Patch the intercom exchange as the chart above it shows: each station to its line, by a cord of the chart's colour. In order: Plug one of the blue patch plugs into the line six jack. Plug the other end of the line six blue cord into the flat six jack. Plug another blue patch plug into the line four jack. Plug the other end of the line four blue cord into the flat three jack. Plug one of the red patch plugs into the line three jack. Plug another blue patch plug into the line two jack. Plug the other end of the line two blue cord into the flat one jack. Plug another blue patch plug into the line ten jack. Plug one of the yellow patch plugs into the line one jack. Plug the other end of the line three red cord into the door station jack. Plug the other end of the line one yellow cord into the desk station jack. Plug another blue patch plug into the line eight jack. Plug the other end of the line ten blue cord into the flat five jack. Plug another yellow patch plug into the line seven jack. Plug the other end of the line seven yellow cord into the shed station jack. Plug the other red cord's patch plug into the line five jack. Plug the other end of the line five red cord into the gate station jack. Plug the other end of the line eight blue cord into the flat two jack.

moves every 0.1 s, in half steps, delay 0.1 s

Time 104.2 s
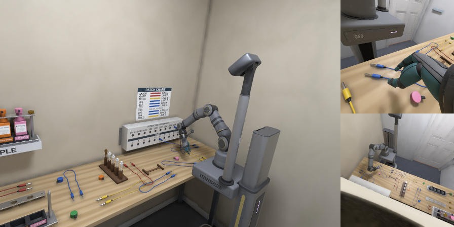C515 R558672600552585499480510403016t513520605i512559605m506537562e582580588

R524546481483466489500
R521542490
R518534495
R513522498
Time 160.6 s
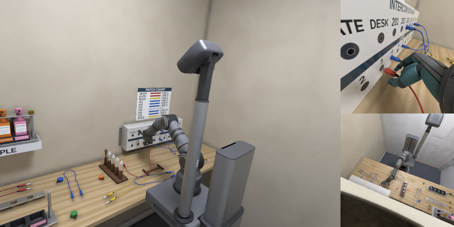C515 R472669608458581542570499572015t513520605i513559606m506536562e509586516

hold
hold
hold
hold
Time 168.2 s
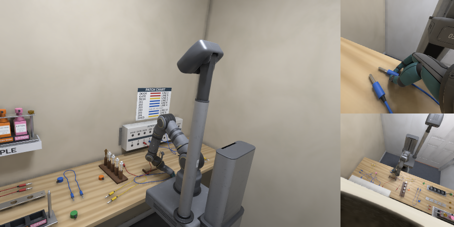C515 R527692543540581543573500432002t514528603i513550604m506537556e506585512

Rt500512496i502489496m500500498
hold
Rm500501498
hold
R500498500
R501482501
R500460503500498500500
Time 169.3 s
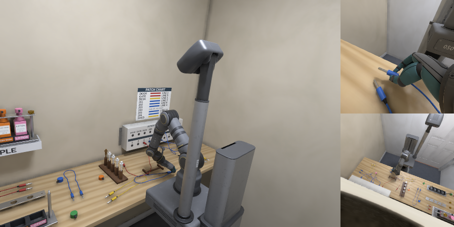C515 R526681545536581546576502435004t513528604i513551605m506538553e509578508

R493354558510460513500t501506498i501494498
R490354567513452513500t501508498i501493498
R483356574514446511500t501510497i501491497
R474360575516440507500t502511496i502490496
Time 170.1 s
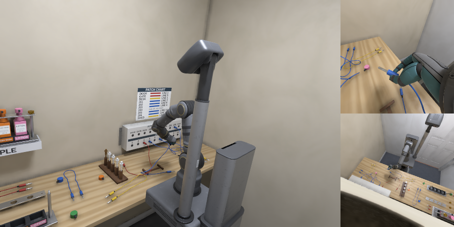C515 R516639566496577564598516487002t514529604i513550604m506538553e530557486

R364494546501422487500
R362528543499424484500
R370564546494428483500t501514495i502487495
R386592550493432482500
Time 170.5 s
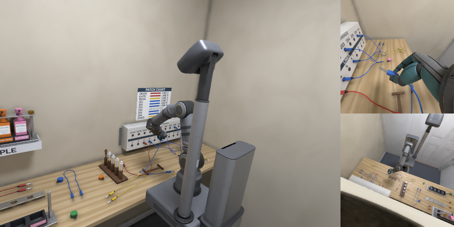C515 R495638573476577558596509527002t513529604i513549604m506538553e527558487

R401614557493438482500
R413624563493444484500
R421618565494454486500
R427604568496462490500e437580564
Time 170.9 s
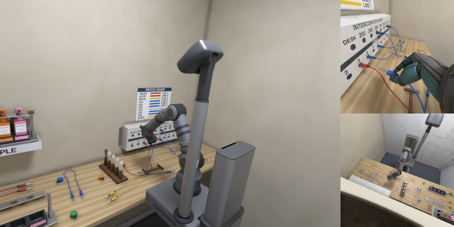C515 R479654581467582546583502556002t513529604i513549604m506538553e517566497

R434580567500474494500
R442558561500482497500
R455538548
R466524537
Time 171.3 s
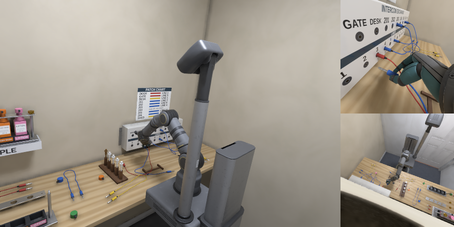C515 R469666591464584540573500568002t513529604i513549604m506538553e509577507

R480514523t502512496i502489496
Rt501507498i501494498
Rt501506499i501496499
Ri501495499
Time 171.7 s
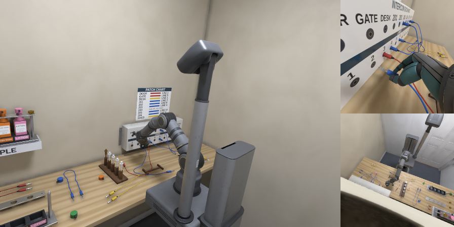C515 R465669595463584539573500569003t514528604i513550605m506538553e506583510

Rt501506498
Rt501506498i501493498
hold
hold
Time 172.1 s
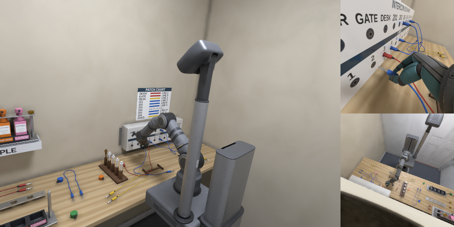C515 R465669595463584539573500569003t514529604i513550605m506538553e506583510

hold
R494496509499496499500
R489494517497492497500
R486494520497492497500
R487496518
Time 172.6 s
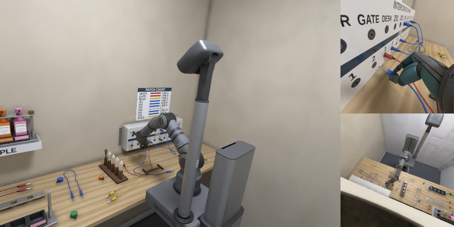C515 R465668596463585538572500570003t514528604i513550605m506538553e507583511

R487498516
R487498516
R489500514
R490500513
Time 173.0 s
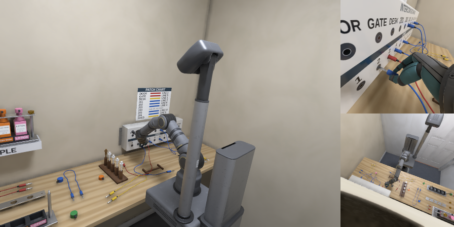C515 R463668598463585537570500571003t514528604i513550605m506538553e507585513

R493500510
R494498509
R493498507
R493498507t501508498i501492498
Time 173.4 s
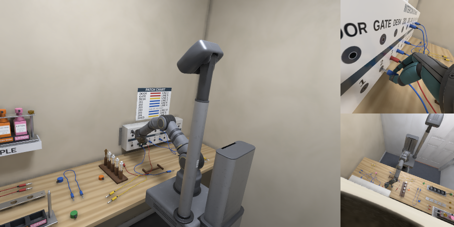C515 R461668600463585537570500571003t514528604i513550605m506538553e506587514

R493500507t501509497i501491497
R493500507t502511497i501489497
R492500509t503512496i502488496
R492500509t504514496i502486495
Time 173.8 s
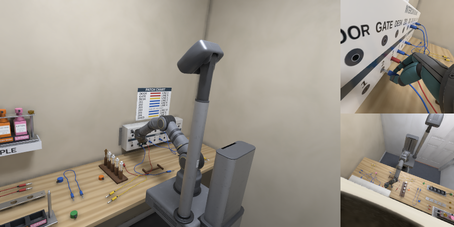C515 R461668600463585537570500571002t512529604i513550605m506538553e506588514

R492500509t505515495i503485494
hold
hold
hold
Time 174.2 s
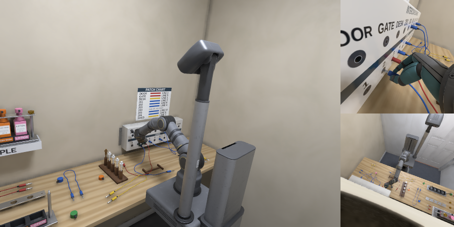C515 R460668601463585537570500571002t513529604i514549605m506538553e506589515

hold
hold
R500500500
hold
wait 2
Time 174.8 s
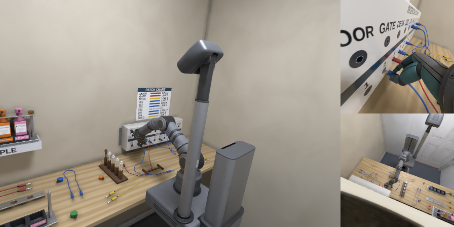C515 R460668601463585537570500571002t513529604i514549605m506538553e506589515

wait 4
Rt504515495
Rt502507498i500493498
Rt500499500i500501500
R500500503
R500500503t500499500i500501500
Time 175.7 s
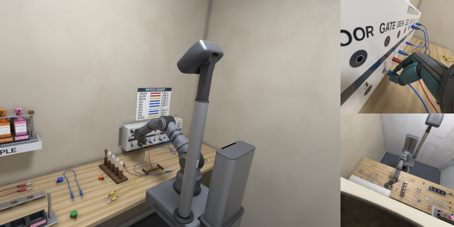C515 R460668601463585537570500571003t514528604i514550605m506538553e506589515

Rt500498500i500502500
Rt500497500i500503500
Rt500493500i500506500m500499504
Rt500495500i499505500m500500505
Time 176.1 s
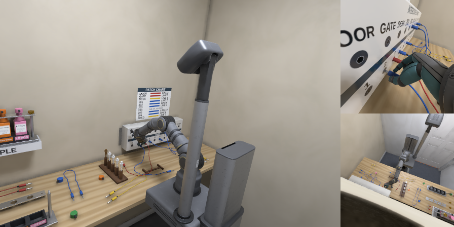C515 R460668602463585537570500571008t513525604i514553605m506538553e506589515

Ri499504500m499500505
Rm499500505
Rm500499504
hold
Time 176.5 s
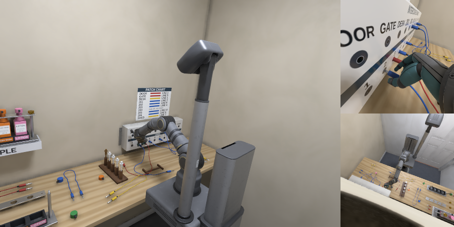C515 R460668602463585537570500571014t513521604i513558605m505537560e506589515

R506500494503500503500m500500502
R514502486509504508500
R521504476514506514500
R524506473517508520500
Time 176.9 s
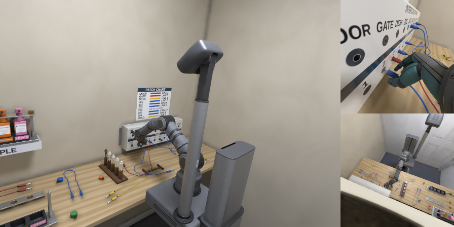C515 R461668601461584539571499571014t513521604i513559605m505536562e506588514

R520506477514506517500
hold
hold
R504500499
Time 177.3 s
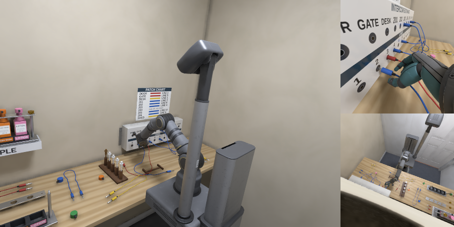C515 R463669597456577546573500569014t513521604i513559605m505536562e504584510

hold
hold
hold
Rt500505500i500495500
hold
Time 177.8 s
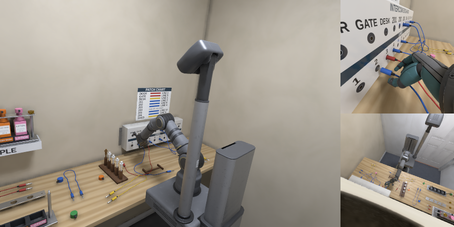C515 R463669597456577546573500568014t513521604i513558605m505536562e504584509

Ri500495500
Rt500504500i500495500
Rt499504500i500495500
Rt499504500i500494500
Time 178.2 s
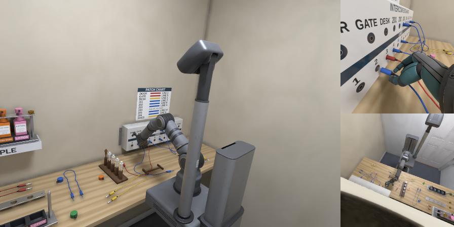C515 R463669597456577546573500568005t513526604i513552606m505537562e504584509

Rt500504500i501494500
Rt500504500i501494500
Rt500505500i501494499
Rt500503499
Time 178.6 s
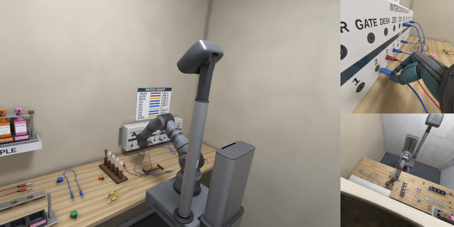C515 R463669597456577546573500568000t513530605i514547606m505537562e504584509

Rt501512496i502486495m500500498
Rt502518493i503480492m500500497
R496500504501500501500t502519492i504480491
R492500509m500500497
R486500514t502519492i504480491
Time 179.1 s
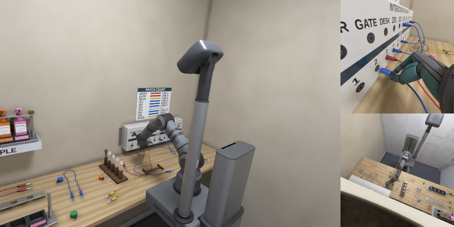C515 R463669597456577547573500568000t513531605i514544606m505537560e504584509

R480498520i504480491m500500497
R477498523t503519493
R475498526
R472500526m500500498
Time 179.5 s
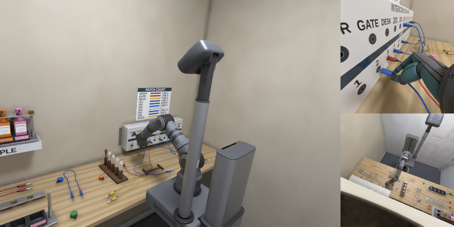C515 R463669599456577547573500568000t510532604i514545606m505537557e504586510

R479502521
R485500513
Rm500501498
hold
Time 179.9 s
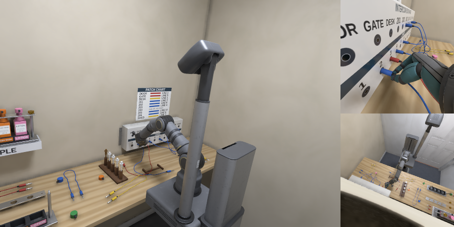C515 R461669601457577547574500568000t510532604i514544606m505537555e503588512

hold
R493498504t505518493i504481491
R500498494t504510496i502489495m500500502
R503498492t503497499i500504499m500500505
R506496491t502489500i499513500m500499508
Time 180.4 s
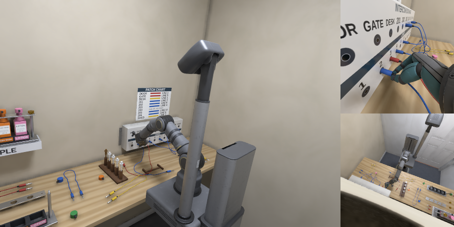C515 R461669600456577547573500568000t511532604i514545606m505538554e503587511

R514486483500498500500t501488500i499514499
R527474473499494496500i499512500m500499503
R537470466496480487500t500496500i499505500m500500502
R541472462493462476500i500501500
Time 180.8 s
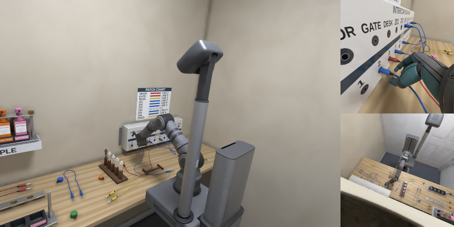C515 R462667598456577546572500569014t512521604i513558605m505537561e504584509

R544478462490444468500i500499500
R542482460490430462500
R541486462490422459500
R538490462491420458500
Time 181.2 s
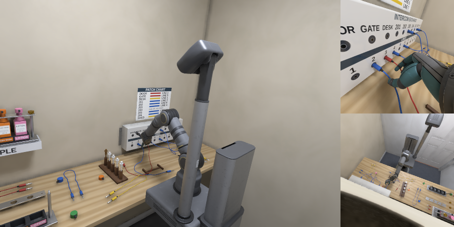C515 R469664592458584533553494585016t513519604i513559605m505537562e510575505

R538492464494418458500
R534494466496418459500
R532498467496418459500
R531500469497416460500
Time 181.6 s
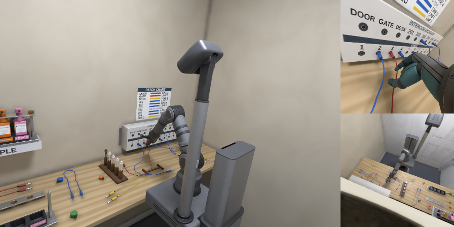C515 R474662585468594513510490599016t513519604i513559605m505537562e517569503

R528502469498416462500
R527502470501416462500
R525502472503416463500
R522504472503416463500
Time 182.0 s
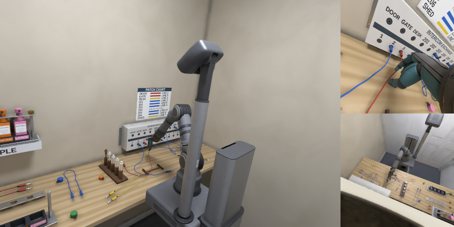C515 R479663580486599502465493593016t513519604i513559605m505537562e526566505

R524504473501416465500
R522504472501414465500
R522506474500414466500
R521506473500414466500
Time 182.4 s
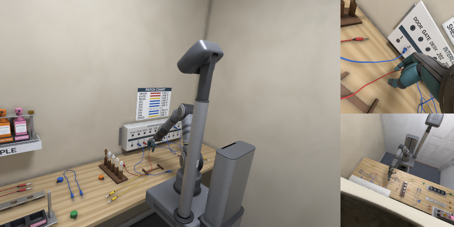C515 R484664575505600501427503568016t513519604i513559605m505537562e532566507

R521508473500414466500
R521506473500414469500e497506508
R522508472498414467500e494508509
R522508472497414469500
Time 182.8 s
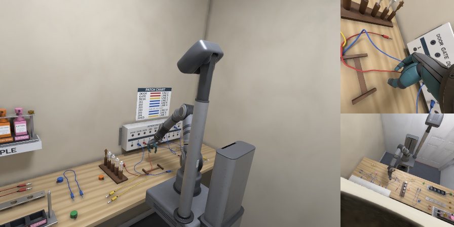C515 R487665571521597508406518529016t513519604i513559605m505537562e534567509

R521508473496414467500
R521508473494414469500
R521508473491414469500
R524510473489416469500
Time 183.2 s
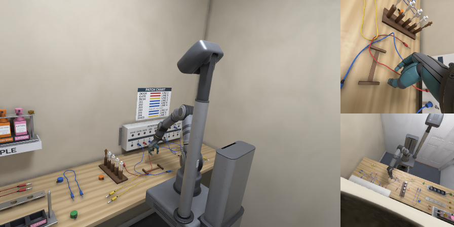C515 R491666567531593518407534484016t513519604i513559605m505537562e533569510

R524510473487416468500
R525510472484416468500
R524510473481416468500
R525510472477418466500
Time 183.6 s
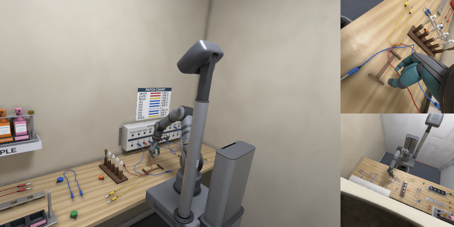C515 R495667563536589528431546444016t513519604i513559605m505537562e531571513

R527510473474420466500
R527512473472420463500
R527514473469422463500
R527516473466424461500
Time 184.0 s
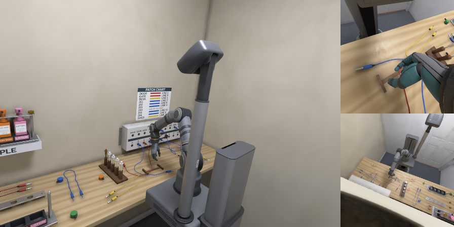C515 R499669559538586534471545416016t513519604i513559605m505537562e527575515

R530520473463426461500
R531524474459430459500
R532528479457436461500
R531530483459444462500
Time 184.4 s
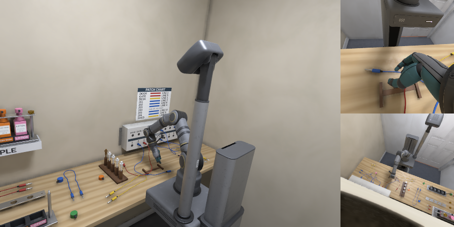C515 R503672555542585533516529406016t513519604i513559605m505537562e521581518

R530536490464456468500
R528540494474468475500
R525542500483482483500
R521538504
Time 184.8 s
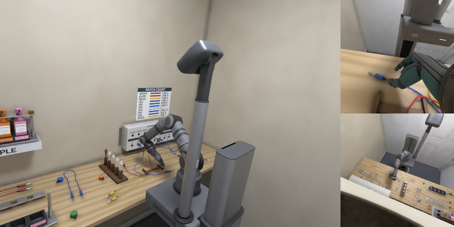C515 R508677552549583528544505410016t513519604i513559605m505537562e516589521

R514528506
hold
hold
hold
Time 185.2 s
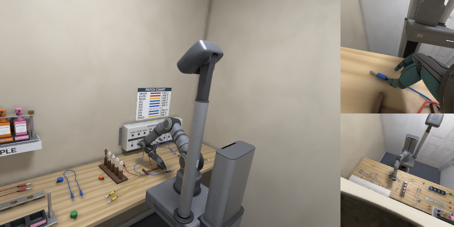C515 R511682553551582527547500412016t513519604i513559605m505537562e515593523

hold
R511508506
R523518511500502500500
R535532518
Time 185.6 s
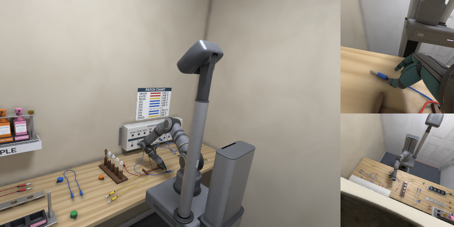C515 R512683553551582527547500412016t513519604i513559605m505537562e515593523

R538538521
R535540518
R527536513
R517530508
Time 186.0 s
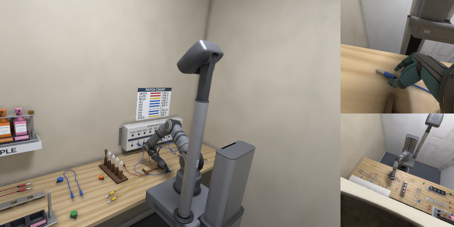C515 R517689556551582526546500411016t513519604i513559605m505537562e516596525

R511522506
R506514503
hold
Rt500504499i501495499
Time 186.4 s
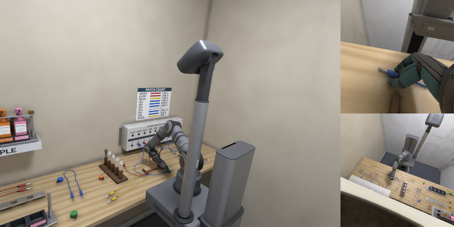C515 R519692557551582527546500411016t513520604i513559605m505537562e517599526

Rt500511498i501489498m500500497
Rt501517495i502483495
Rt500515496
Rt499505499i500496499m500500497
